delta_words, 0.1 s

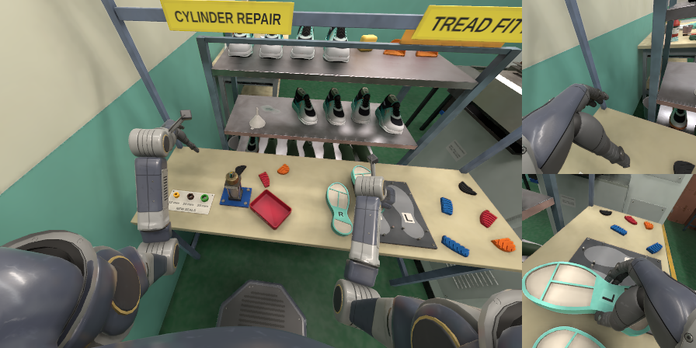R 439 599 362, 6 90 43, 99 1 -15, 50, tips 15 14 125, 23 80 125, 6 78 125, -10 43 56, -22 42 51. L -269 425 496, 24 86 45, 61 22 -76, 96, tips 15 12 123, 21 -106 124, 4 -106 125, -13 -107 122, -28 -104 102. Base. Camera 1506, 0 79 61, 100 0 0

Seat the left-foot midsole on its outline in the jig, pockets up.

R right 48 up 1 near 19 tipright 1 close 15t502532492i499482497m500483495r500500500l501499501 L right 0 B500500500
